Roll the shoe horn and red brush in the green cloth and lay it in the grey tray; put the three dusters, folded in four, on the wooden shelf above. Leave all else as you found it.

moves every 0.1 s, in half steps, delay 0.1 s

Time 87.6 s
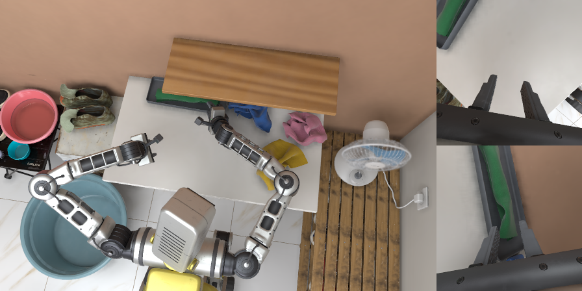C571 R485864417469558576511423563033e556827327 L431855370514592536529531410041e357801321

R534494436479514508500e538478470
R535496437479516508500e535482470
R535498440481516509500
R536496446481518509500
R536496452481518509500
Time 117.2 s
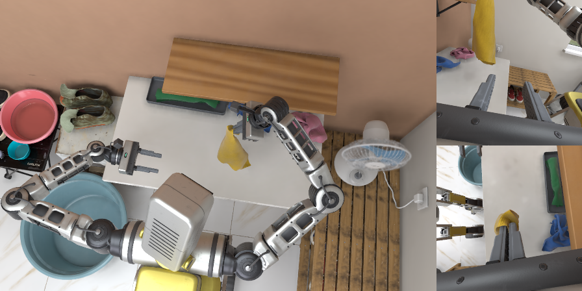C571 R510792364455589508497490599003e573774309 L444824346597518485485500401045e339801306

R496508502512478481500
R496508502512476481500
R497506503512476481500
R497504503510476483500
R496504502510476483500
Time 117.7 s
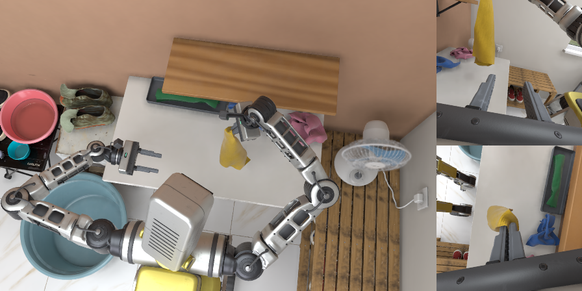C571 R509794365470595510474481595003e569772312 L444824346597518485485500401045e339801306

R496504502510476483500
R496502502509476484500
R497500503509476484500
R499500501511474485500
R496500502512474484500
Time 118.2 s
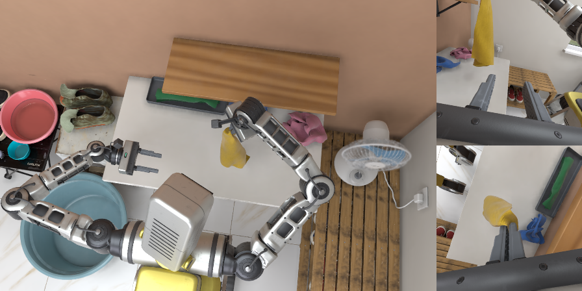C571 R508794365481597513452479585003e566770313 L444824346597518485485500401045e339801306

R497500503512474484500
R497500503512474484500
R497500503512474484500e493486499
R497500503512476481500
R496500502512476481500
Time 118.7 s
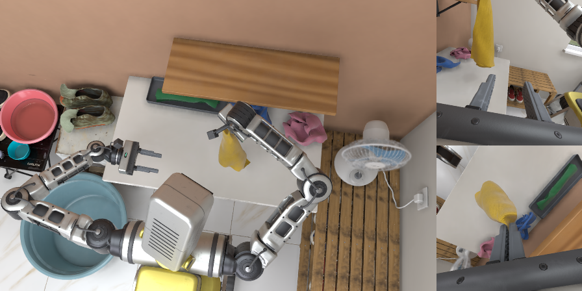C571 R507794366493597522428480567003e564767314 L444824346597518485485500401045e339801306

R497500503513474482500
R499498501512474484500
R497498500512474484500
R496500502512474484500
R496500502511476485500
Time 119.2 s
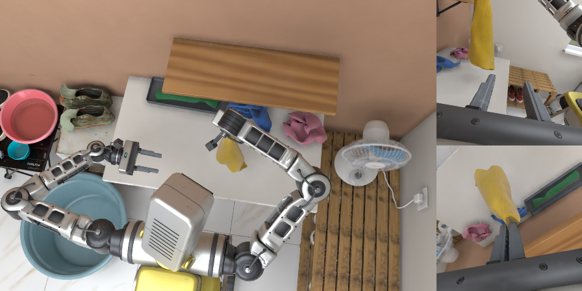C571 R506794366501595531413486548003e563766314 L444824346597518485485500401045e339801306

R497500500509476487500
R497500500511476488500
R499500501509476490500
R497498500511474491500
R496498502512474492500
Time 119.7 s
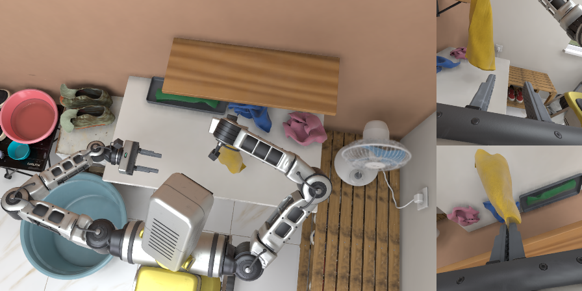C571 R506794367504591541404493525003e564767313 L444824346597518485485500401045e339801306

R497498500511476494500
R497496500511476494500
R497496500513474495500
R496496502513474498500
R496496502514476499500
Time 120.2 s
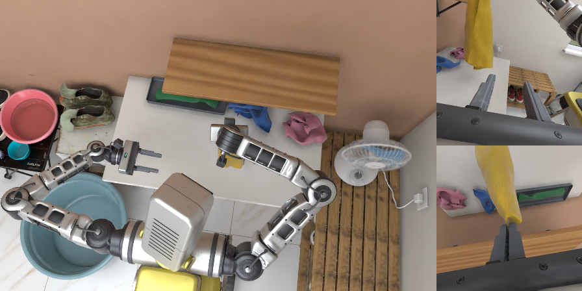C571 R505793367499586552400498501003e568769311 L444824346597518485485500401045e339801306

R496494499516476501500
R497494500516476501500
R497496500516478501500
R497498500513482501500
R497498500510486501500
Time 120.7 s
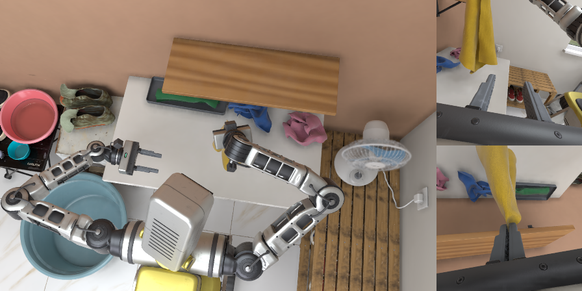C571 R503792367485577562403500477003e575774306 L444824346597518485485500401045e339801306

R499496501507492501500
R499498501503496500500
hold
R500500500500498500500
hold
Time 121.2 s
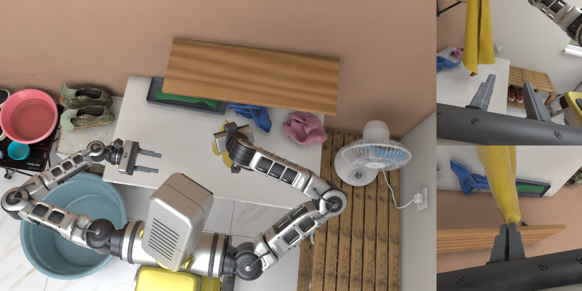C571 R503792367481574564404500472003e576775305 L444824346597518485485500401045e339801306

hold
hold
hold
hold
hold
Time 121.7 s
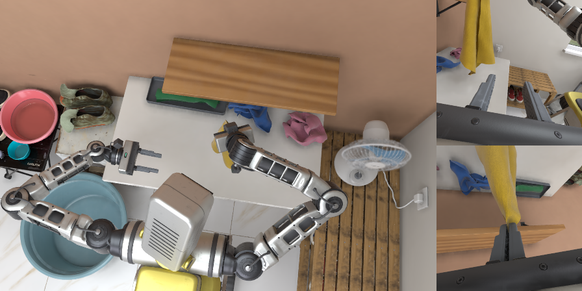C571 R503792367481574564404500471003e576775305 L444824346597518485485500401045e339801306

hold
hold
hold
hold
hold
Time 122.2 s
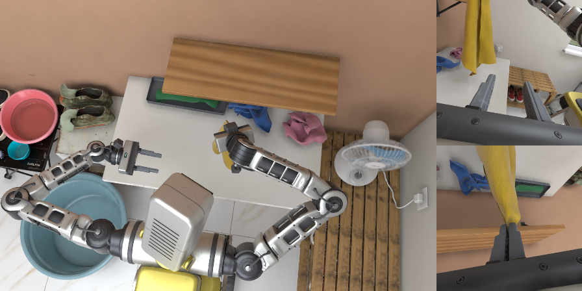C571 R503792367481574564404500471003e576775305 L444824346597518485485500401045e339801306

hold
hold
hold
hold
hold
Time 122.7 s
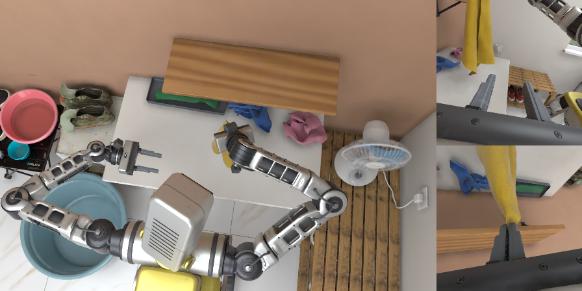C571 R503792367481574564404500471003e576775305 L444824346597518485485500401045e339801306

hold
hold
hold
hold
hold
